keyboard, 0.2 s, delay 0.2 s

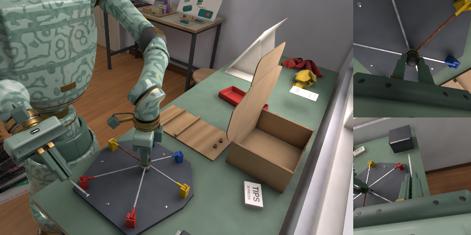R -205 437 347, 67 57 -47, -58 1 -82, 3. L -41 525 497, 1 100 0, 9 0 100, 25. Base. Camera 596, 6 60 80, 100 -9 0

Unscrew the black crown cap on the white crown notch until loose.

R> x3 L> q17 x25
